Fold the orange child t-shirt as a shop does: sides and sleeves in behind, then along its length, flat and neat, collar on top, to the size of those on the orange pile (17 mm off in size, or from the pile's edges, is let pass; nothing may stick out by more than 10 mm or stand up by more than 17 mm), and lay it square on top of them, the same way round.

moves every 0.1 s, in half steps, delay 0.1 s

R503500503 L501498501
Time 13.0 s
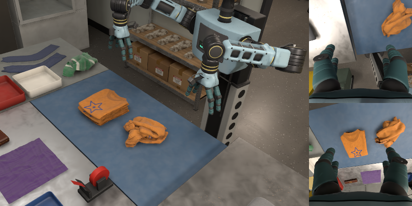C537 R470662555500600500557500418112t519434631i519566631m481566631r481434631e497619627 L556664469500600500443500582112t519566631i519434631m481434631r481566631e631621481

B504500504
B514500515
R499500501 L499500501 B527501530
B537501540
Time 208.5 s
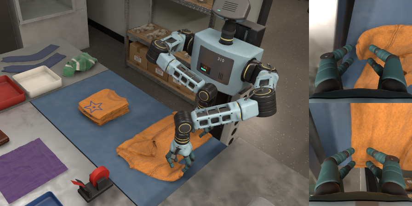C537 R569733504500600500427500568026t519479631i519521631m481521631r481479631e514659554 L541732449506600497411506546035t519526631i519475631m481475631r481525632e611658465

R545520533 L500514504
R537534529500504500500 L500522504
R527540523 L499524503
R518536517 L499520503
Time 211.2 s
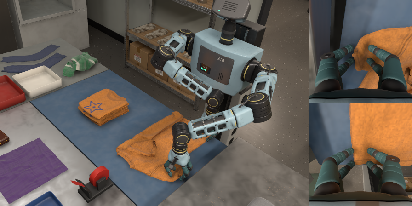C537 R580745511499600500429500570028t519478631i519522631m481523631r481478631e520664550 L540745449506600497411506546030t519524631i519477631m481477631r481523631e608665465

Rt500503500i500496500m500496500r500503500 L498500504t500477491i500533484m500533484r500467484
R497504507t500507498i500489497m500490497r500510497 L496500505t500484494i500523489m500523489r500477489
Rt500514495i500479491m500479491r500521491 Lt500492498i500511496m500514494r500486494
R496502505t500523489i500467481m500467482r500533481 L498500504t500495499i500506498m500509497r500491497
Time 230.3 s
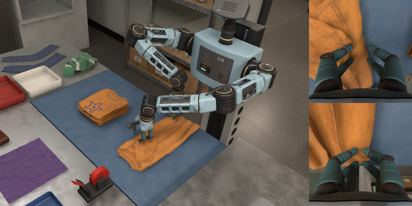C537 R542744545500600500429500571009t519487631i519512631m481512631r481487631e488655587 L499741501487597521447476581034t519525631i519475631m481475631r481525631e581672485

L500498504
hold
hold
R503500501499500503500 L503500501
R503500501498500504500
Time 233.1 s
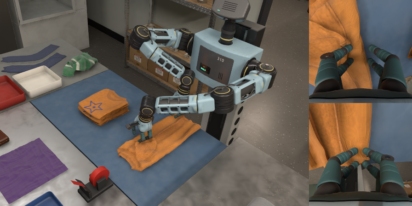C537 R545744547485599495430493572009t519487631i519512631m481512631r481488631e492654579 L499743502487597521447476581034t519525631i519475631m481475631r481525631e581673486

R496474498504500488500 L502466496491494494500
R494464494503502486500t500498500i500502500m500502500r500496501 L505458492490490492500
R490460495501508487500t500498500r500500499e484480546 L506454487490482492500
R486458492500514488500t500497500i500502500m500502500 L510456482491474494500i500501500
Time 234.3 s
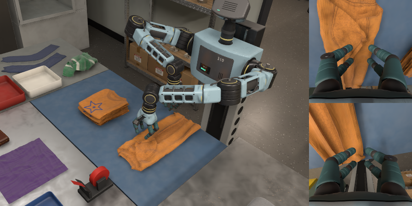C537 R535729544501600496448504585020t519482631i519518631m481518631r481482631e486649600 L504727491491599506418490556034t519525631i519475632m481475631r481525631e584660482

R467492493500516496500t500499500i500501500r500499500 L524492466498478497500
R475496494501510497500 L519496474498484497500
R486498497499506498500 L512498485499490498500
hold
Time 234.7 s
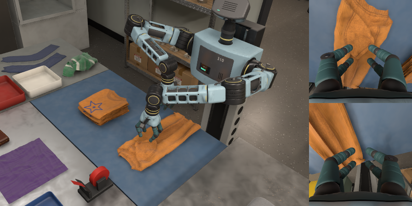C537 R529727543505600495457506590023t519481631i519519631m481520631r481481631e485650606 L507726485493600503411492544034t519525631i519475632m481475631r481525631e587658480

hold
hold
R507500500502500499500t500501500i500499500m500499500 L501502513
R511500498503498498500m500498500r500501500 L501504528501500502500
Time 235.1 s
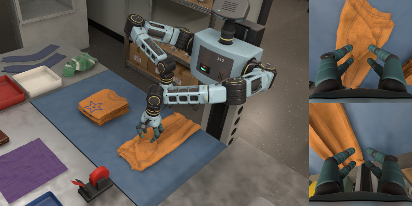C537 R528727543505600495458507591023t519480631i519520631m481520631r481481631e484651607 L508726484493600502410493542034t519525631i519475632m481475631r481525631e588658479

R519500497504498495500t500505498i500494498m500493498r500507498 L498510549502500503500
R524502497506496494500t500503500i500497500m500497500r500503500 L496512564503500505500
R529508498506496491500t500507498i500490497m500490497r500510497 L494520577504500507500
R531512497508494490500t500502501i500498501m500499501r500501501 L493524583505500508500
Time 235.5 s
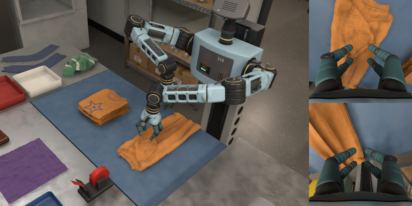C537 R530727542507600497457506590016t519484630i519516630m481516631r481484630e485651604 L507727490492600503410491542034t519525631i519475632m481475631r481525631e587658480

R532516499509494487500t500506498i500490497m500489497r500510497 L494528580505500508500
R532520501509494487500t500501501i500500501m500501501r500500501 L494530573505500508500
R529524505509494487500t500506498i500492497m500491497r500509497e501512478 L495532560505500508500
R529526508509494487500t500500502i500502502m500502502r500499502 L498536549505500508500
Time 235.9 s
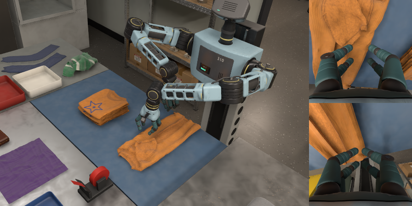C537 R535730542514599502455504589005t519489630i519509629m481509629r481490629e485653600 L506731503487599505410486542034t519525631i519475632m481475631r481525631e585659482

R527528509510494489500t500504498i500493497m500492497r500507497 L500538533505500508500
R525532510510496489500t500498501i500504502m500503502r500497502 L501538523505500508500
R522538512i500503502 L500536512
R519540514502498496500m500504502r500496502 L502534506
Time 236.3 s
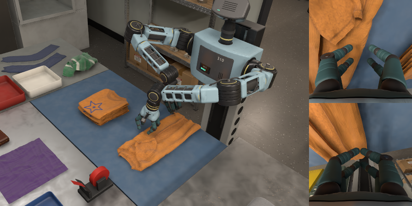C537 R540734544520598508452502588000t519491629i519507629m481507629r481493629e485655596 L505738510483598508411481542034t519525631i519475632m481475631r481525631e584662482

R516538514t500499501 L502528503
R512530511 L503522501
R507520507
hold
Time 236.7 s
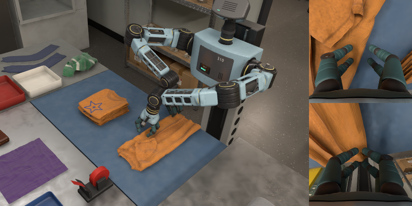C537 R542741546522597510451502587006t519489631i519511631m481510631r481489631e485659594 L505743511482598509411480541034t519525631i519475632m481475631r481525631e584665482

L503502501
Li500499500
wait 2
R503500501 Li500498500
R507500503
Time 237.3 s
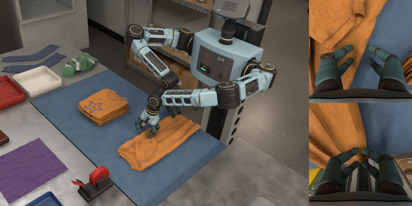C537 R542742546522597509451502587006t519489631i519511631m481510631r481489631e485659594 L505744511482598509411480541034t519525631i519475631m481475631r481525631e583665482

R510502505 Lm500499501
R511502507 L503500501i500498500
R513504509 Lm500498501
R515504509
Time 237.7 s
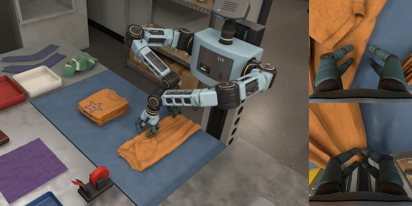C537 R544743547522597509451502587006t519489631i519511631m481510631r481489631e485660594 L505744511482598509411480541034t519525631i519475631m481475631r481525631e583665482

R517502513
R517502513 Lm500498500
R516500514
R516500514 Li500498501
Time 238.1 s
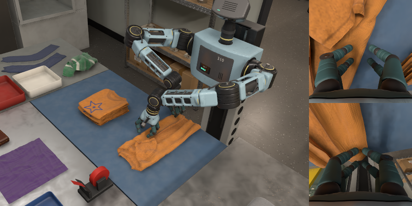C537 R546743549522597509451502587006t519489631i519511631m481510631r481489631e485660593 L505744511482598509411480541034t519525631i519475631m481475631r481525631e584665482

R516500514
R516500514
R516502514 Lm500497501
R517500515
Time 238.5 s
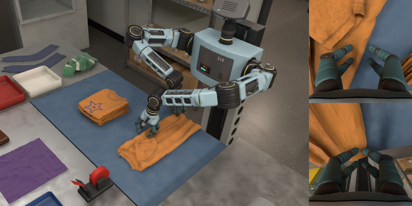C537 R548743551522597509451502587006t519489631i519511631m481510631r481489631e485660593 L505744511482598509411480541034t519525631i519475631m481475631r481525631e584665482

R514500515
R513500513
R511500510 Lm500498500
R509500506 Li500498501
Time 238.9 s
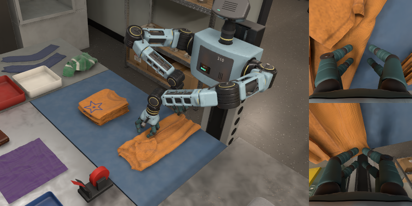C537 R550743553522597509451503587006t519489631i519511631m481510631r481489631e485660593 L505744511482598509411480541034t519525631i519475631m481474631r481525631e584665482

hold
R504500502
Li500497500
hold
hold
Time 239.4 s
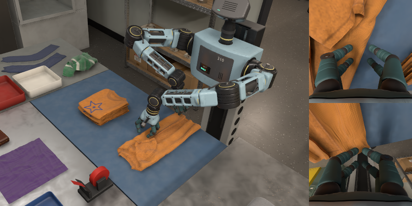C537 R551743554522597509451502587006t519489631i519511631m481510631r481489631e485660593 L505744511482598509411480541035t519525631i519475631m481474631r481525631e584665482

R503486501m500501500r500499500 L503486501
R502470499500502500500t499498500i500502500m500503500r500498500 L502470499
R499456498499508503500e500470514 L505456497500494500500
R492450495499514506500t500497500i500503500m500503500r500497500 L508452490500486496500i500501500m500501500
R474448486498524511500 L517450475500474493500i500502500
